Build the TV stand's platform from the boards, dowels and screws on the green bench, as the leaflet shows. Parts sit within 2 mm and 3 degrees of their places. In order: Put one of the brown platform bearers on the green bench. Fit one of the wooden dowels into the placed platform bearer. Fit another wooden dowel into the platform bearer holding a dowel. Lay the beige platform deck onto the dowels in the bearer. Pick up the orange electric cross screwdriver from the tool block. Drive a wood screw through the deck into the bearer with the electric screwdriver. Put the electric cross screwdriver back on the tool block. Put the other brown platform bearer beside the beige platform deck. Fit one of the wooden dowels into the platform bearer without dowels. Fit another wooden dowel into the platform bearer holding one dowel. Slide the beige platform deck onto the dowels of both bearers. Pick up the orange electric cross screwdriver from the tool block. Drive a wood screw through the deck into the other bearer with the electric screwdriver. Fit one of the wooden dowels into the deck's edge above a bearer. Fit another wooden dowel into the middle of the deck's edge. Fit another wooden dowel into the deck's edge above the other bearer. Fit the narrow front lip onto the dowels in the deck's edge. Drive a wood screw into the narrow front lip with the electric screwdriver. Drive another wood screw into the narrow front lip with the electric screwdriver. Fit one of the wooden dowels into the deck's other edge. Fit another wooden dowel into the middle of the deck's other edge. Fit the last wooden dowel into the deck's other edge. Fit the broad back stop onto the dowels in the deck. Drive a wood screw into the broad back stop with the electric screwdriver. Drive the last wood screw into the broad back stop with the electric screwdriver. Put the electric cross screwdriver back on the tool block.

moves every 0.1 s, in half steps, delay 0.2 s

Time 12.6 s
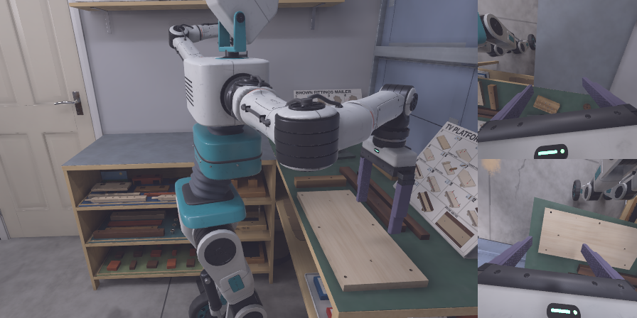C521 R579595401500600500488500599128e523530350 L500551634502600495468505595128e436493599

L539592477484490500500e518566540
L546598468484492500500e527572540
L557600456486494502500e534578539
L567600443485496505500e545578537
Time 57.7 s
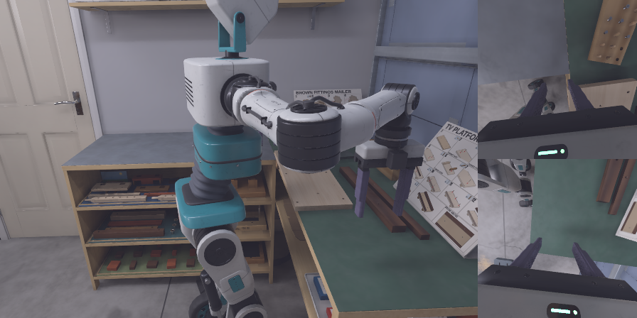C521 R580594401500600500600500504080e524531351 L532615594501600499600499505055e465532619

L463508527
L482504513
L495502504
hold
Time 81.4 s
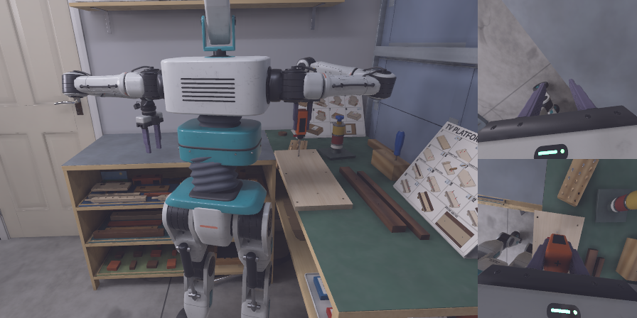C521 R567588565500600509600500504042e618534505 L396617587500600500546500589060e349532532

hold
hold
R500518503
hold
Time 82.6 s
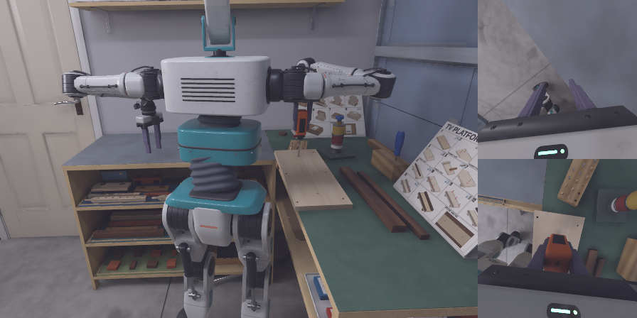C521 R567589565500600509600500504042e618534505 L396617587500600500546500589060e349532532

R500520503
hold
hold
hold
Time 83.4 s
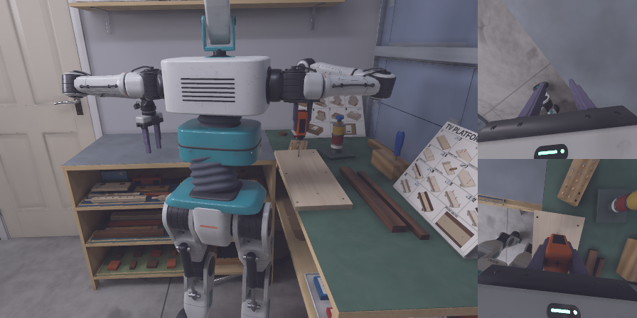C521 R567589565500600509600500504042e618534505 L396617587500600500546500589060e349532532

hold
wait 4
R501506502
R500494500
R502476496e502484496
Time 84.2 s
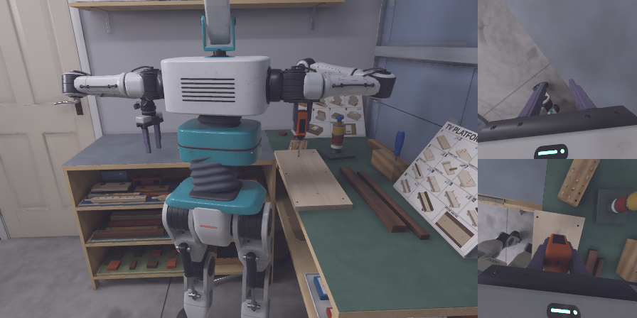C521 R567589565500600509600500504042e618534505 L396617587500600500546500589060e349532532

R506462489
R531466471
R555478450
R571488436
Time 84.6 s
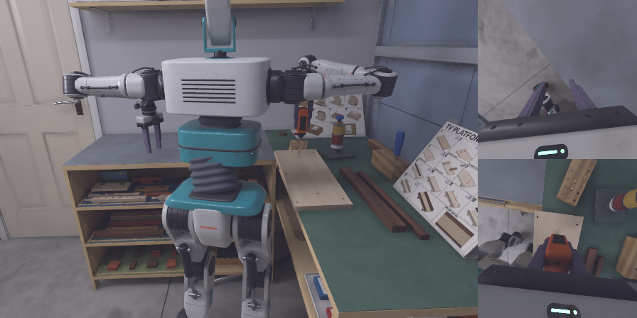C521 R568585564499600510600501502042e619532503 L397617588500600500546500589060e349533532

R576490432
R576492432
R574494433
R577494433
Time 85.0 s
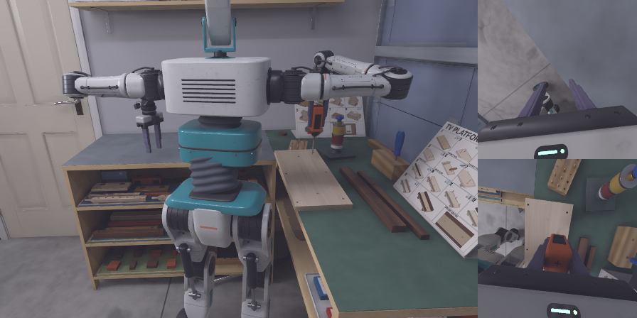C521 R582581552499599510600501502042e620530481 L397617588500600500546500589060e349533532

R577494433
R577496433
R576500432e462500425
R576502432e461504433
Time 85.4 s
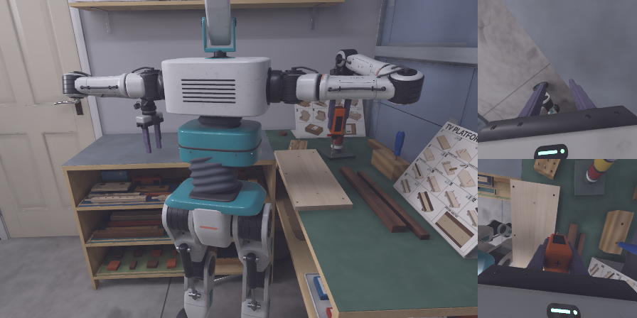C521 R599580537499599510600501503042e614529458 L397617588500600500546500589060e349533532

R577502433e463502445
R578502431e465502453
R576502432e469502461
R577504433e474500470
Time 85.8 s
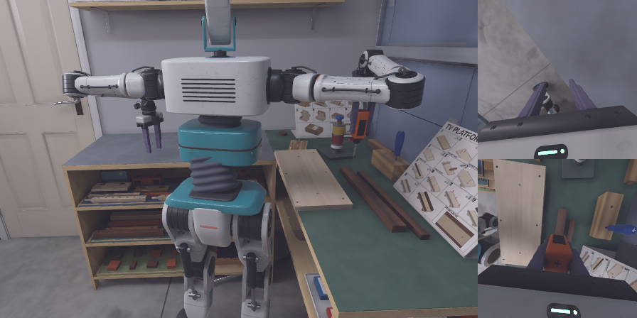C521 R616581522499599510600501503042e605529443 L397617587500600500546500589060e349532532

R576506435e479504476
R573506437
R565506444
R547504457
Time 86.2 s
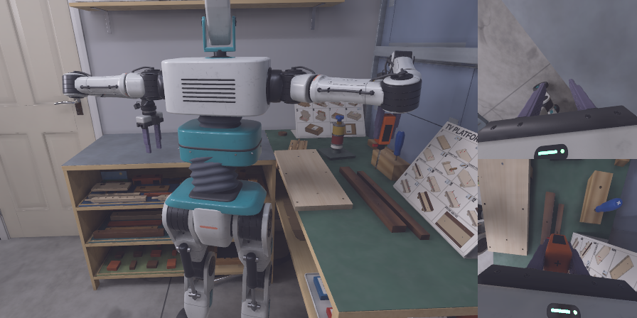C521 R632582508498599510600501503042e599530436 L397617588500600500546500589060e349532532

R530502474
R515500487
hold
hold
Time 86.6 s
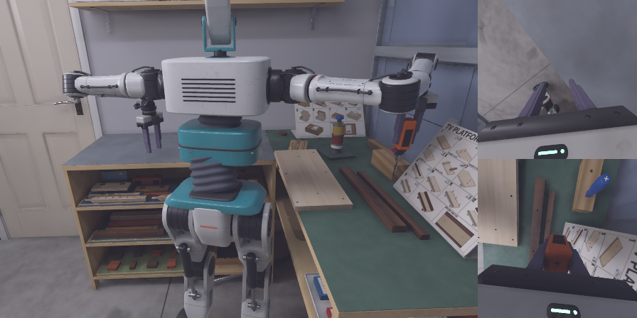C521 R643583498499599510600501503042e597529434 L397617587500600500546500589060e349532532

hold
hold
B501500501
B508500510
B520500527
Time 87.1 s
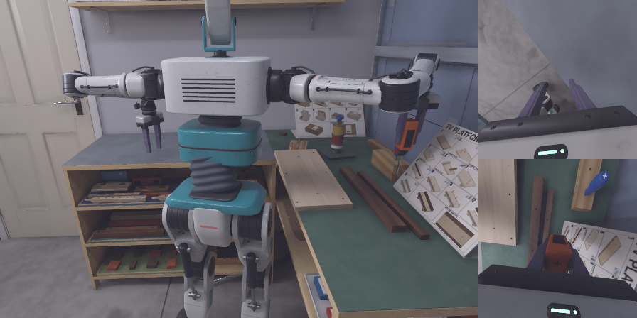C521 R644583497499600510600501503042e597529434 L397617588500600500546500589060e349532532

R501498507 L498502501 B534501545
B544502556
R498498507 B547503560
B543503556
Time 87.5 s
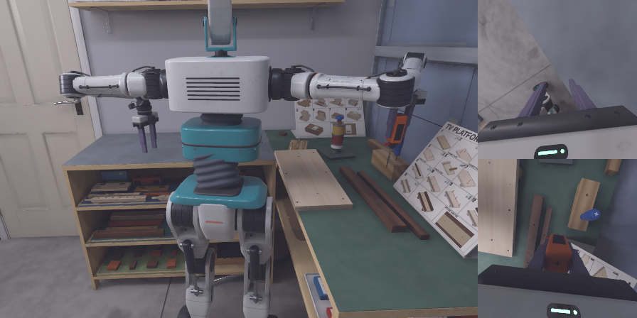C521 R645583523498599510599501512042e603529450 L390617589500600500537500593060e348532529

B534502545
R500496494502500499500 B521501529
hold
R501498492 L502498499
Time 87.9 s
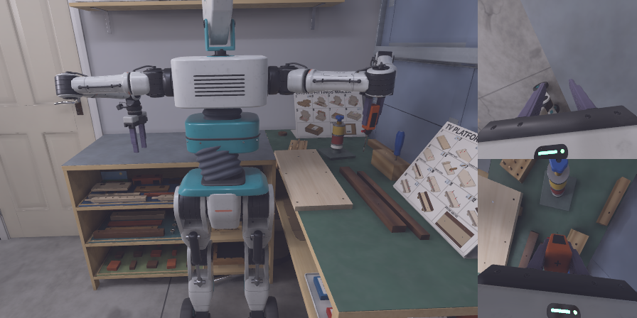C521 R640583566497600509596501527042e611529490 L378617591500600500522500598060e346532525

hold
R500498500
hold
hold
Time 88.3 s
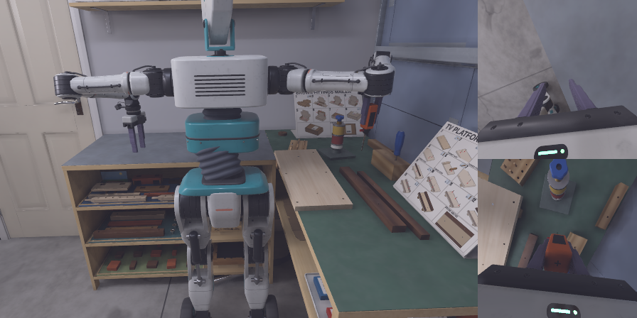C521 R640583567497599510596500528042e611529493 L378617591500600500521500598060e346532525

hold
R512490495499504498500
R528480492497510500500
R549472487494518500500
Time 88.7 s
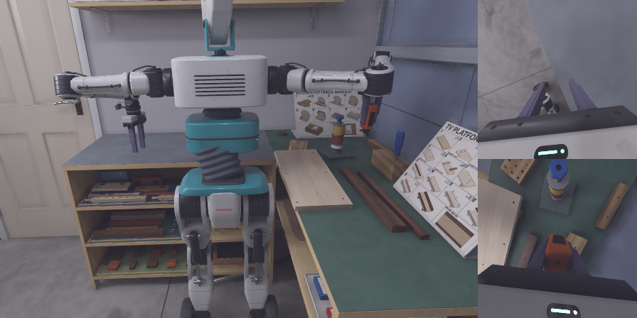C521 R640583567497600509596500528042e611529493 L378617591500600500521500598060e346532525

R568474481493522498500
R578486477493524498500
R575498480493522498500e517500535
R561504485493516498500e513502531
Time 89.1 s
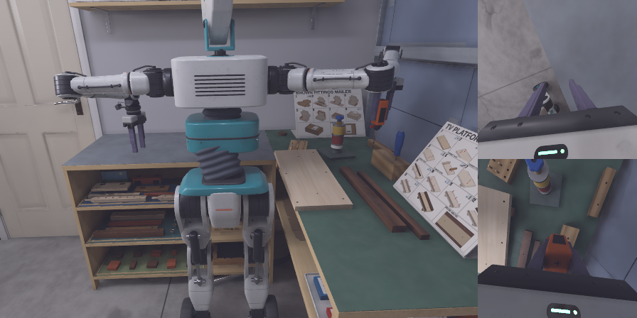C521 R652578564498600505599501514042e613527497 L378617591500600500521500598060e346532525

R539506490495512497500
R519502494
hold
hold
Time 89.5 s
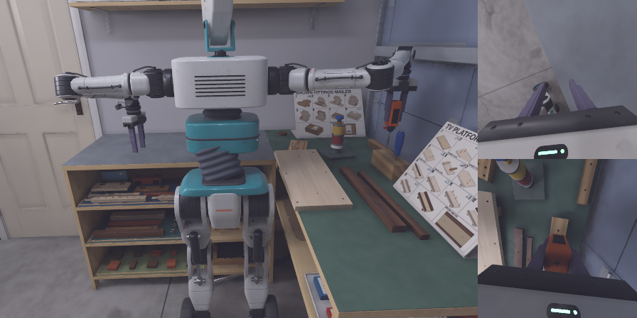C521 R664580561500600501600500502042e616526504 L378617591500600500521500598060e346533525

hold
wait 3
R500510506
R499522511
R498528510
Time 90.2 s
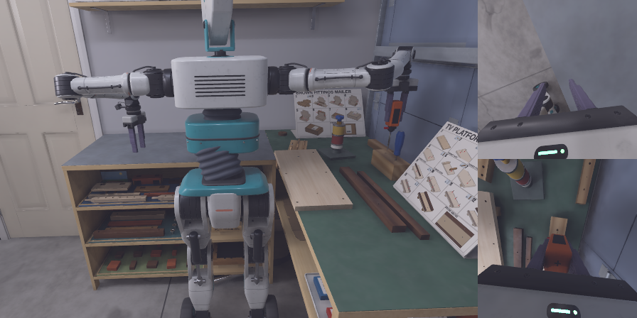C521 R664580561500600501600500502042e616526504 L378617591500600500521500598060e346533525

R498528504
R499536498
R499544498
R500550500
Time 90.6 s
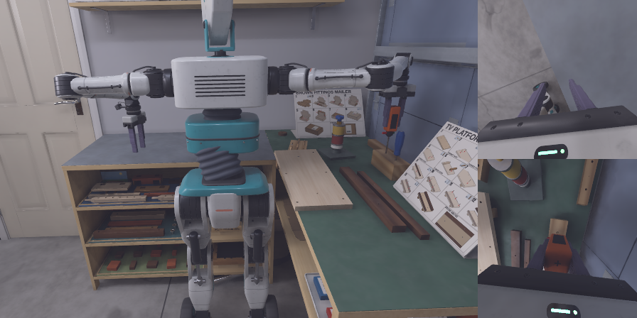C521 R664587562500600501600500503042e616527504 L378617591500600500521500598060e346533525

R500550500e500512497
R498538501
R498524501500500500520
R500512500
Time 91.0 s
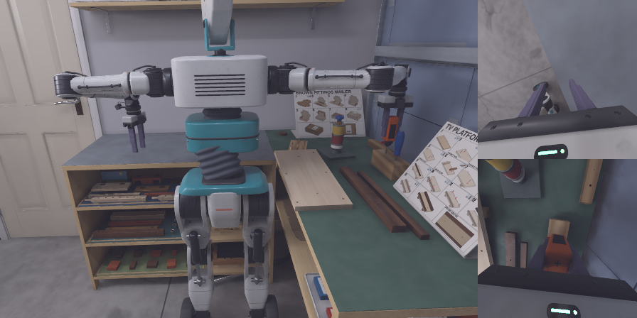C521 R663598562500600501600500503042e616528503 L378617591500600500521500598060e346532525

hold
hold
hold
hold
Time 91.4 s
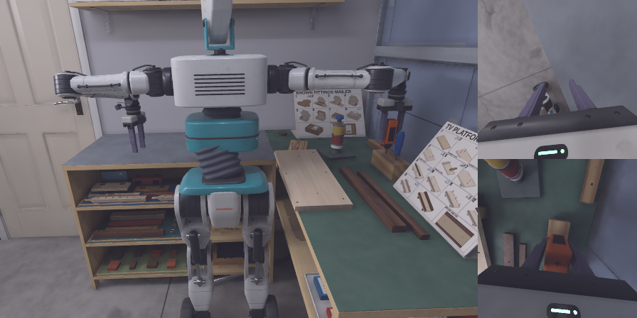C521 R664600562500600501600500503062e616529504 L378617591500600500521500598060e346532525

hold
hold
hold
R500482500
R500462500
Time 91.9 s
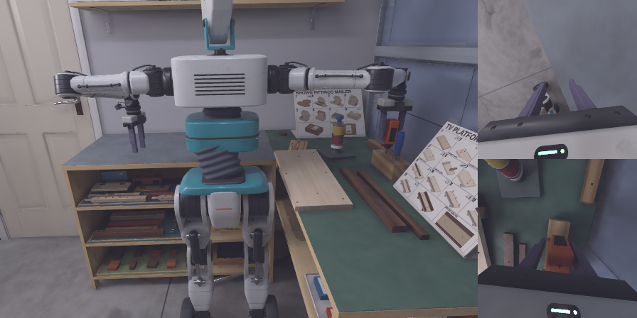C521 R664600562500600501600500503062e616529504 L378617591500600500521500598060e346532525

R500440500
R500420500
R500406500e502494509
R501404504e506486519
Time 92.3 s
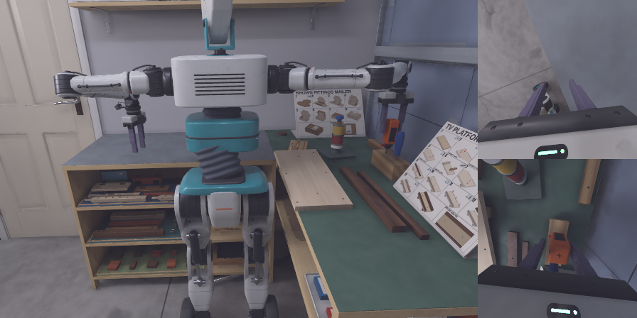C521 R664590562500600501600500502062e616527504 L378617591500600500521500598060e346532525

R508422528506500498500e507474523
R517446554512500495503e510478533
R528482579515500495500
R533516590516500494500
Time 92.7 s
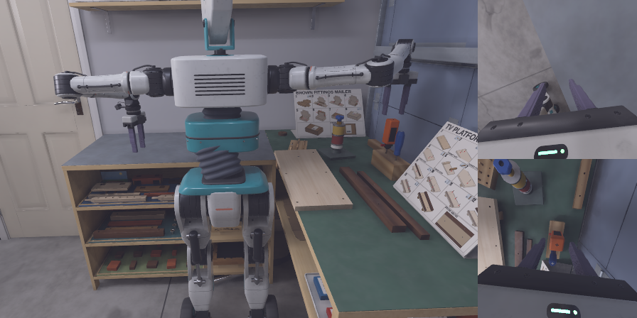C521 R665572566501600505600498502062e617524507 L378617591500600500521500598060e346532525

R532544589518500493500
R528562579519500492505
R524572571519500492500
R522578565519502492500
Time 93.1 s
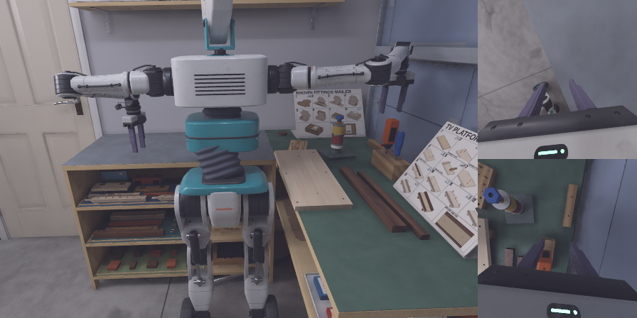C521 R671576585505599516600494502067e620524517 L378617591500600500521500598060e346532525

R521584561519502492500
R521586558519500492500
R521586555519500492500
R520584554518500493503
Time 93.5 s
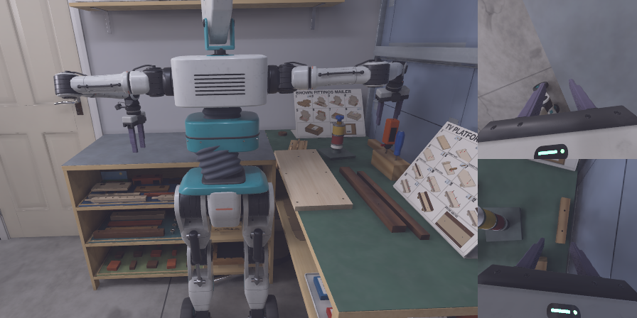C521 R676594599511595529599489500067e620526521 L378617591500600500521500598060e346532525

R519580552515500493500
R518574545515500493500
R513556534513502494500
R510536521509502495500
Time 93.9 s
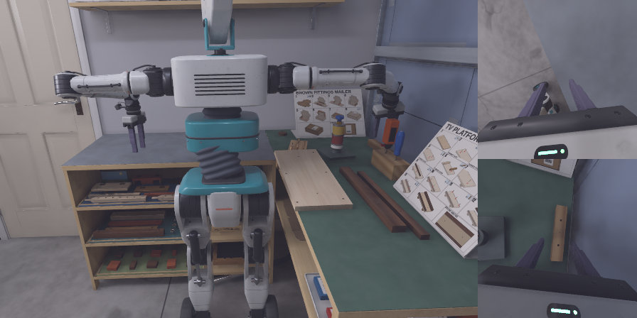C521 R680611611515590540599484499070e621529529 L378617591500600500521500598060e346532525

R505518509
R504506502
R500500500
hold
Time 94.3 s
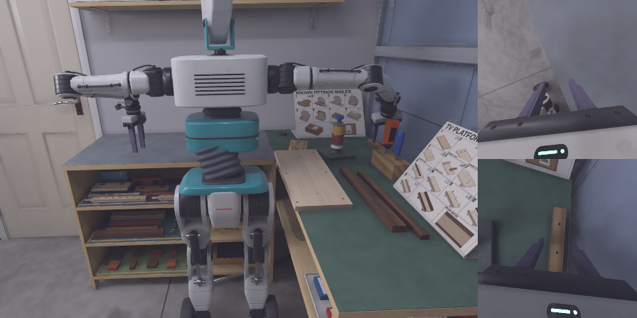C521 R682618614518588545598482497070e621531534 L378617591500600500521500598060e346532525

hold
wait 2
R502510506
R505522515500498500500
R506530519
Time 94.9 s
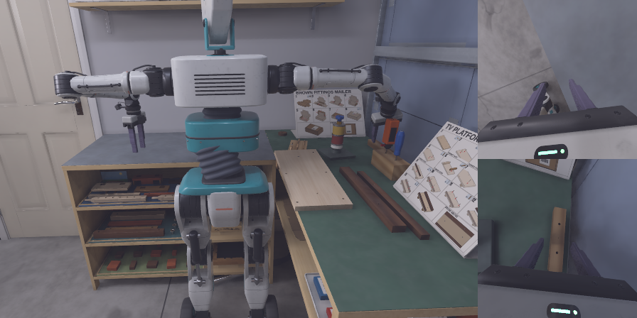C521 R682618614518588545598482497070e621531534 L378617591500600500521500598060e346532525

R507532518
R507532515
R507532515
R506528513
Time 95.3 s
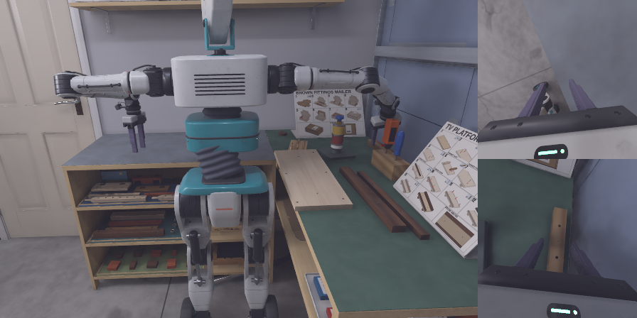C521 R683624618517588545598482498070e621534541 L378617591500600500521500598060e346532525

R505522512
R504512507
hold
hold
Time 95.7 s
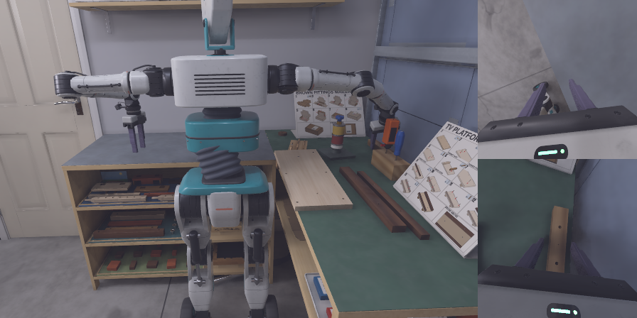C521 R684630621517588545598482498070e619538548 L378617591500600500521500598060e346532525

R500500500500500500460
R500500500500500500460
R500500500500500500460
hold
R500500500500500500460
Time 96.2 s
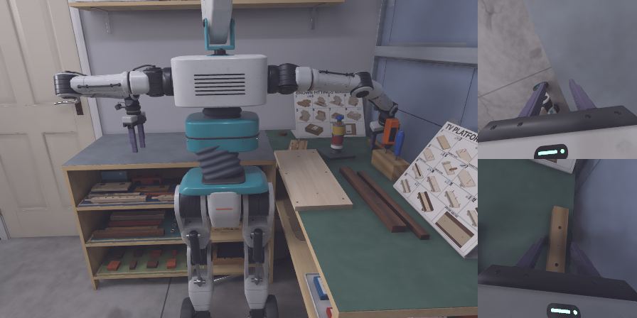C521 R684630621517588545598482498070e619539549 L378617591500600500521500598060e346532525

R497504500500500500490
R498504501500500500490
R500504500500500500490
hold
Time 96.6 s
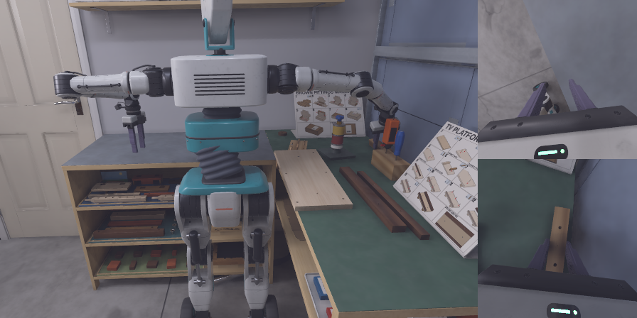C521 R684630621517588545598482498040e619539548 L378617591500600500521500598060e346532525

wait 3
R497488505 L500490500
R492470512 L500478500
R476452531500500500500 L500466500
R459444551 L500460500
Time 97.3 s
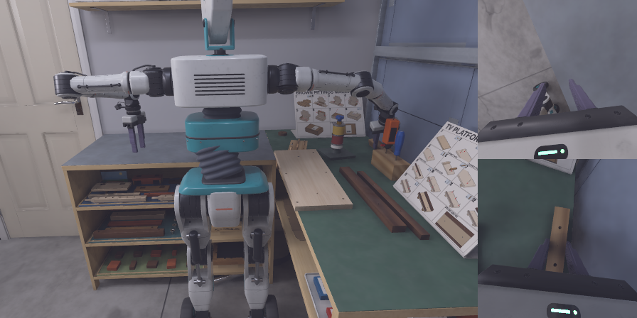C521 R684629621517588545598482498040e620538548 L378616591500600500521500598060e346532525

R448440566 L500466500
R441440569 L500476500
R433442566 L500488500
R426446561
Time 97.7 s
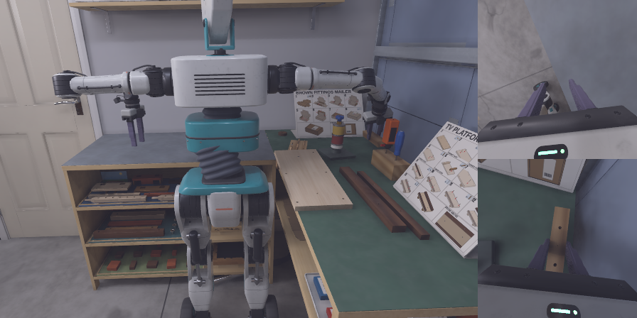C521 R676618631517588544598482498040e620534546 L378609591500600500521500598060e346532523

R417452553
R407460546
R401468535
R396476526
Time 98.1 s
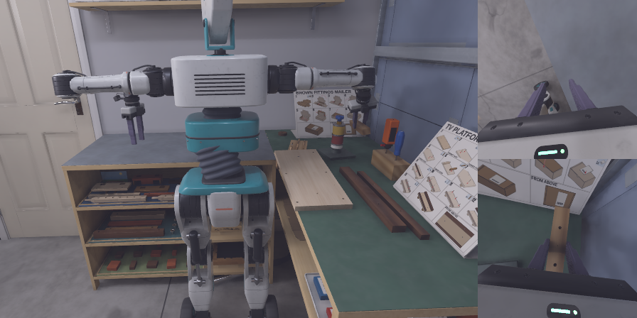C521 R660607644517588544598481498040e620532546 L378607591500600500521500598060e346531523

R392486516
R389494509
R389496503
R389498500
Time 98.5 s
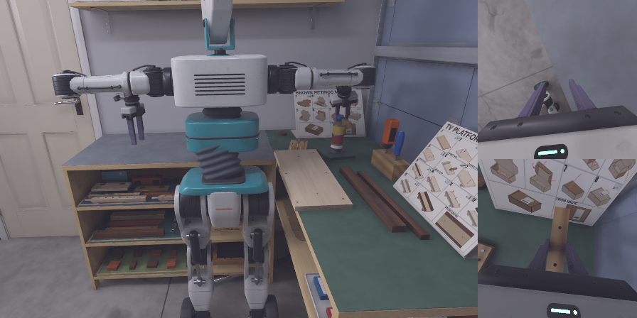C521 R638601650518588545598481498040e620532546 L378607591500600500521500598060e346531523

R389500500
R389500500
R389500500
R388500499
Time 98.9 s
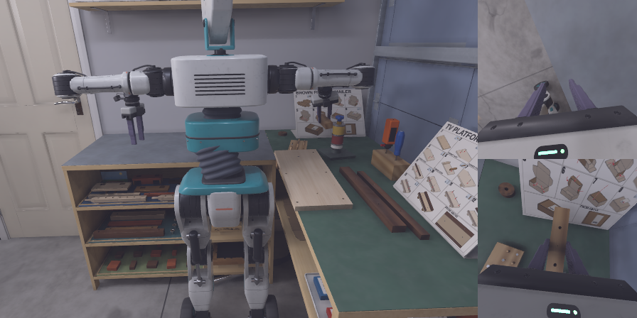C521 R613601651518588545598481498040e620532548 L378607591500600500521500598060e346531523

R388500499
R389500500
R389498500
R389498500e466468574 Le500502500
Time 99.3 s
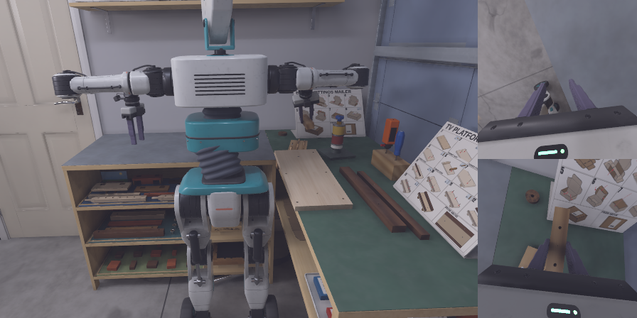C521 R589601650517588545598481498040e617533557 L378607591500600500521500598060e346531523

R389500500e459464578
R391496502e453486577
R390500497e445500577
R390498497e436496576
